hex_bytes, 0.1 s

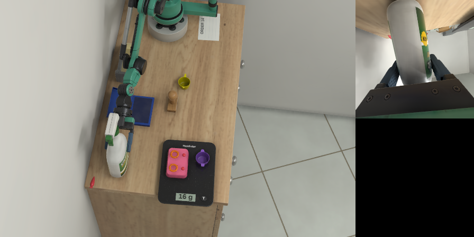R -171 1614 840, -12 34 -93, 99 0 -12, 56. Camera 1698, 1 86 50, 100 -1 0

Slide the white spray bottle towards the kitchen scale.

8027FF7FB8008008004FF
